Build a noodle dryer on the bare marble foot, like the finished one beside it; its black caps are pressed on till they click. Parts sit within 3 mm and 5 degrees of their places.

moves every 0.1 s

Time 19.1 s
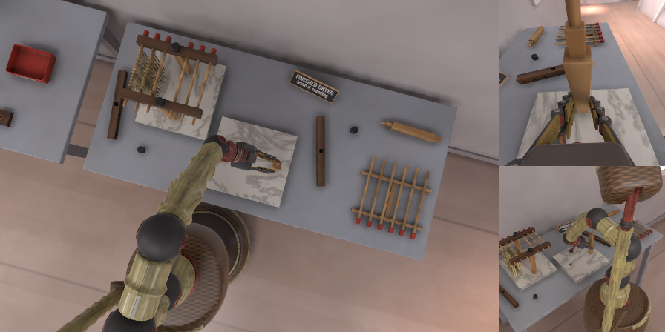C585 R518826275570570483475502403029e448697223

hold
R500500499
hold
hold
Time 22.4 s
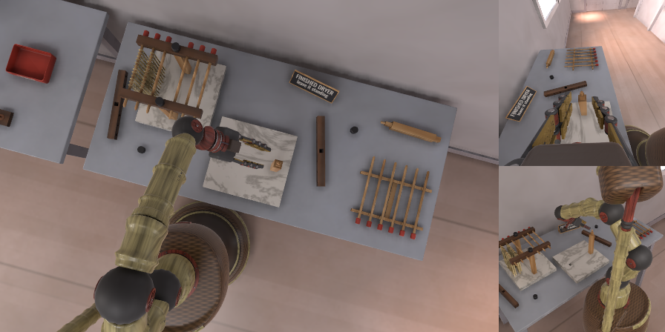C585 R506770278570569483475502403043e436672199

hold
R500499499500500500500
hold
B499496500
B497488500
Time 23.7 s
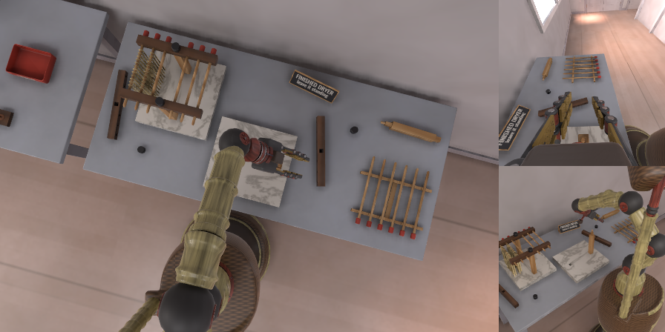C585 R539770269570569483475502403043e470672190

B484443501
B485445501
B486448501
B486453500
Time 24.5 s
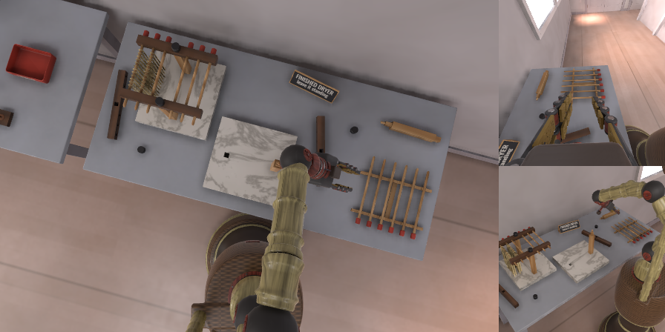C585 R577770260570570484476502403043e508672181

hold
hold
hold
hold
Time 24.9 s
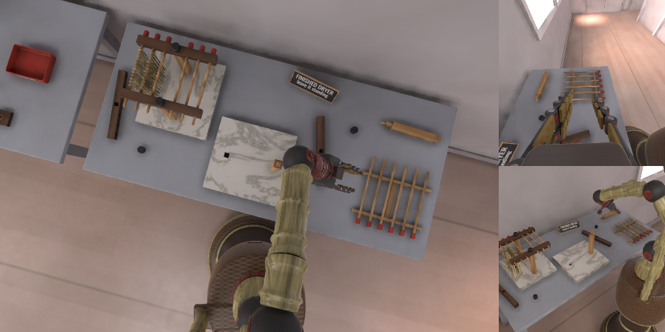C585 R578770259570569484476502403043e509672180

hold
R505493501496496501500
R509488504491492502500
R513486508488490503500
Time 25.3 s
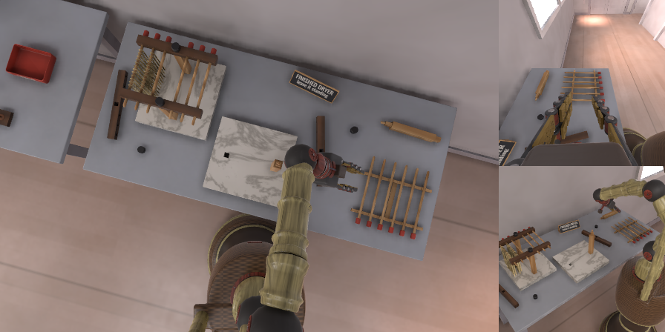C585 R580768260570569483481496402043e510671181

R516490509486489504500
R519495511486487504500
R522501511486487504500
R522505512486487504500
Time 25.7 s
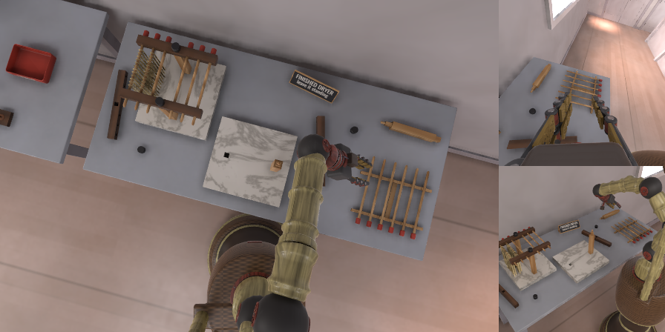C585 R587767265569570481499475403043e513671187

R522507513486487503500
R522509513486487503500
R522509512486487503500
R521510512486487504500
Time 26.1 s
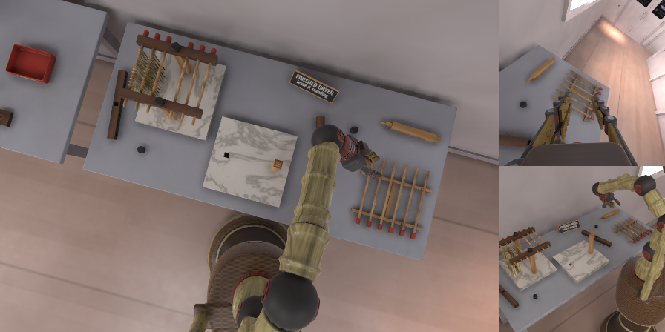C585 R597771271568570479517456412043e518674197

R520511512486487504500
R520511512486487503500
R520511512486487503500
R520512511486487503500
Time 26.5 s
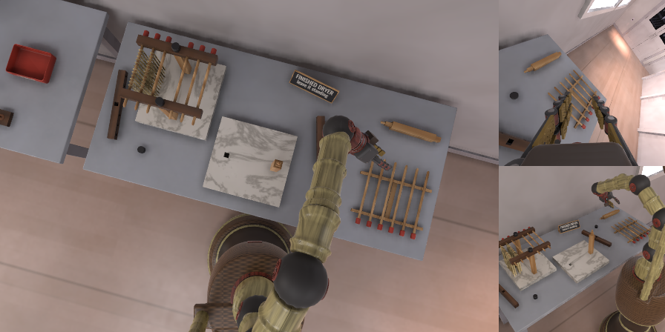C585 R605776276568569477535441428043e524678206

R520512511486487503500
R519512511486487503500
R519512511486487504500
R519513511486487504500
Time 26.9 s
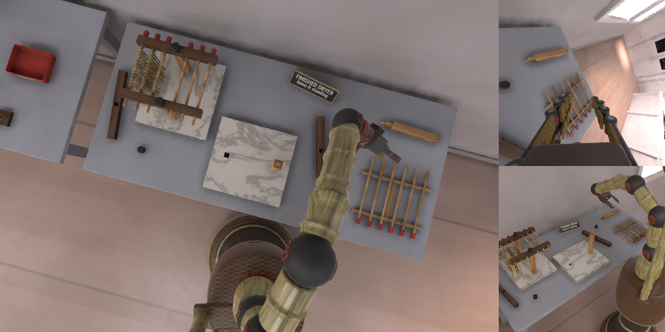C585 R614782281569568475551430449043e529683214

R519513511486487503500
R518513511486487503500
R518513511486487503500
R519513511486487503500
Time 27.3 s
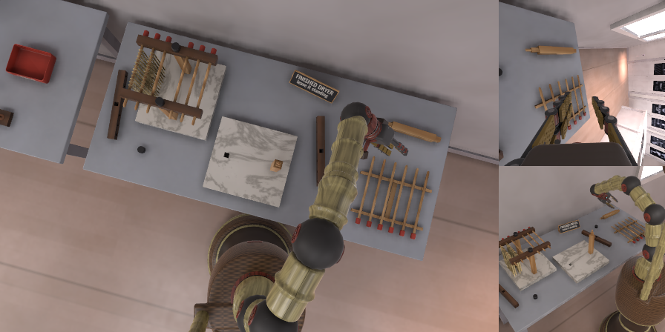C585 R622788287570567474562425474043e535689222

R519514511486487504500
R518514511486487504500
R518514511486487503500
R518514511486487503500
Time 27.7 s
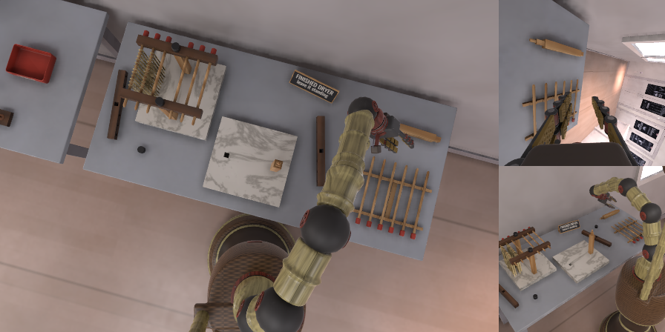C585 R630795292571565472568427502043e540696229

R518514511486487503500
R518514511486487504500
R518514510486487504500
R518514510486487503500
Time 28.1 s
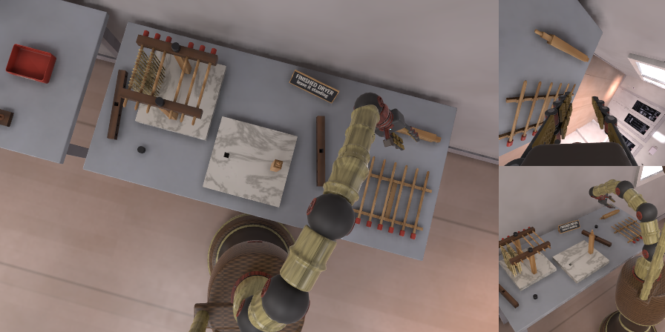C585 R638802297572564472570435529043e546705235

R518515511486487503500
R517515511486487503500
R517515511486487504500
R517515510486487504500
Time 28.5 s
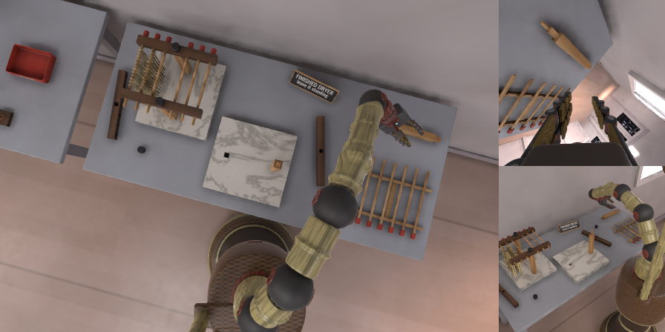C585 R646809302573562472565447554043e550714240

R518515510486487503500
R517516510486487503500
R516517510486487503500
R516517510486487504500
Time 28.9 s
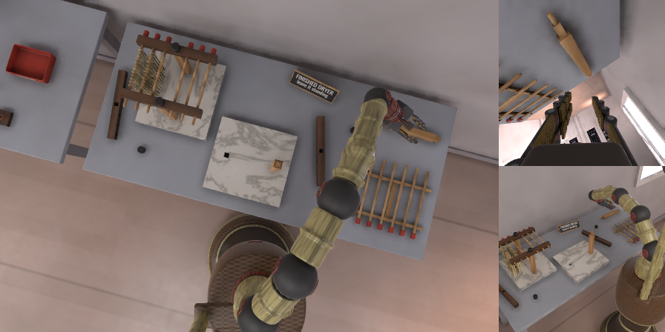C585 R654817306575560472556464574043e555724244

R516517509486486504500
R515517508486486504500
R514519507486487503500
R512519507487488503500
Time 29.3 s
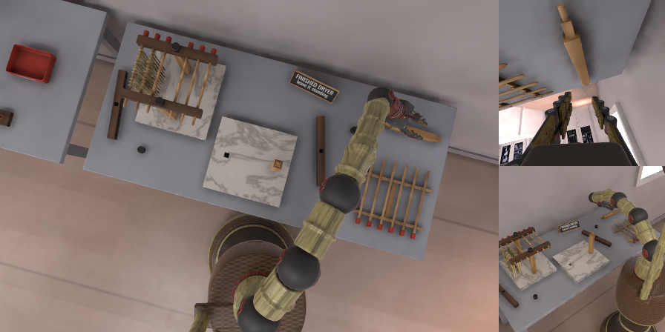C585 R661825310576559474543485589043e559735247

R510519506488488503500
R506514504491491502500
R503508502494494501500
R501502500
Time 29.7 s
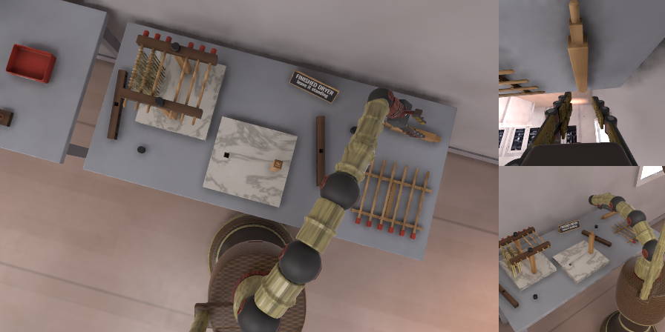C585 R664832313577559475531499595043e561743249

R500499499499498500500
hold
hold
hold
hold
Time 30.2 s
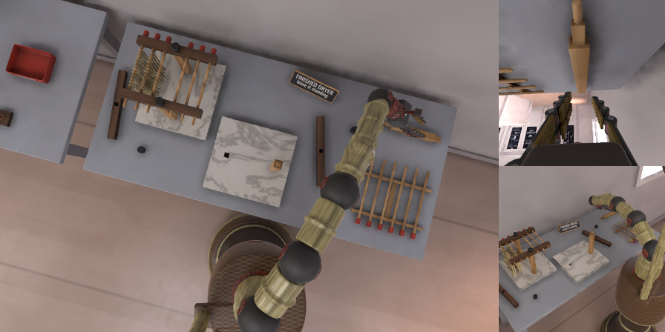C585 R664833313577559476530500596043e561744249

R498496498
hold
hold
hold
